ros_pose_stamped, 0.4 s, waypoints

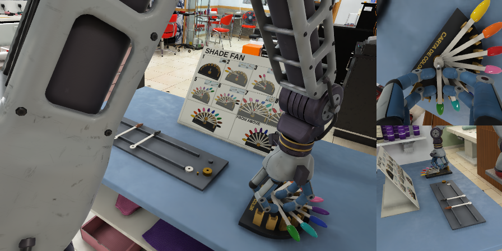R 716 -188 37, 0 0 -100, 65 -76 0, 12, tips 18 -14 130, 18 14 130, -18 14 130, -18 -14 130. Base. Camera 267 -215 437, 76 45 -48, 54 -84 6
pose: {position: {x: 0.7163, y: -0.1879, z: 0.0372}, orientation: {x: 0.939, y: 0.345, z: 0.000, w: 0.000}}
gripper: {position: 0.0121}
thumb: {thumb_x: 0.0184, thumb_y: -0.0139, thumb_z: 0.1303}
index: {index_x: 0.0184, index_y: 0.0142, index_z: 0.1303}
middle: {middle_x: -0.0184, middle_y: 0.0141, middle_z: 0.1304}
ring: {ring_x: -0.0184, ring_y: -0.0138, ring_z: 0.1303}
base: {forward: 0.0000, left: 0.0000, turn_left: 0.000}

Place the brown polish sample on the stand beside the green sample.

pose: {position: {x: 0.7162, y: -0.1879, z: 0.0490}, orientation: {x: 0.939, y: 0.345, z: 0.000, w: 0.000}}
gripper: {position: 0.0129}
thumb: {thumb_x: 0.0184, thumb_y: -0.0145, thumb_z: 0.1305}
index: {index_x: 0.0184, index_y: 0.0138, index_z: 0.1302}
middle: {middle_x: -0.0184, middle_y: 0.0139, middle_z: 0.1304}
ring: {ring_x: -0.0184, ring_y: -0.0143, ring_z: 0.1302}
